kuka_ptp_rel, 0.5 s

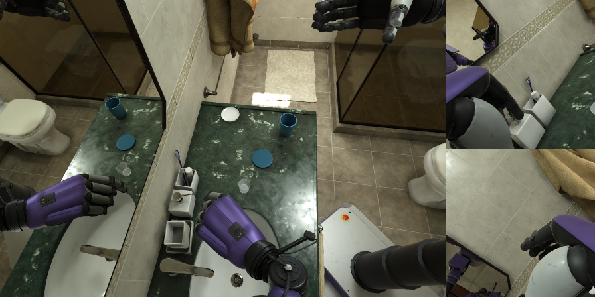R joints 24 26 -24 121 70 -41 68, 669 -5 538, -12 99 0, 99 12 -3, 168, tips 26 -18 216, 37 182 218, 7 183 219, -22 184 213, -49 181 180. L joints 12 84 -62 133 -28 -60 108, 561 551 144, 43 10 -90, -89 -12 -44, 45, tips 27 -32 218, 27 -132 219, 11 -76 130, -17 -70 116, -38 -68 105. Torso joints 701. Camera 347 611 950, 44 -23 -87, -57 -82 -7

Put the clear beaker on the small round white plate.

R: PTP_REL {A1 0.00, A2 0.01, A3 0.01, A4 -0.04, A5 0.06, A6 0.02, A7 -0.05}
L: PTP_REL {A1 -3.16, A2 -3.32, A3 0.42, A4 0.31, A5 -2.88, A6 -3.32, A7 19.72}
